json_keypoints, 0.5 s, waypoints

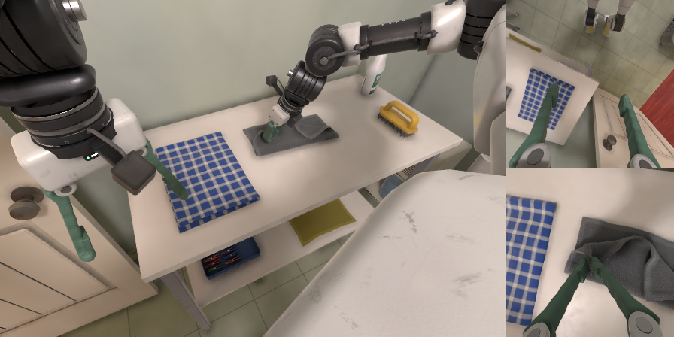R 599 -511 901, 41 2 -91, 4 -100 0, 3. L 430 -56 1118, 0 0 -100, 0 100 0, 124. Camera 184 -54 1418, 49 -46 -74, -68 -73 0
{"right": {"points": [549.6, -512.6, 1010.2, 598.2, -499.1, 900.7, 599.2, -522.0, 900.7]}, "left": {"points": [429.8, -56.2, 1237.6, 429.7, 15.7, 1117.6, 429.7, -128.3, 1117.6]}}

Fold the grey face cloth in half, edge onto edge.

{"right": {"points": [575.1, -510.2, 1014.5, 623.1, -496.1, 904.7, 624.3, -521.5, 904.9]}, "left": {"points": [429.9, -56.0, 1237.7, 429.8, 16.0, 1117.7, 429.8, -128.0, 1117.7]}}
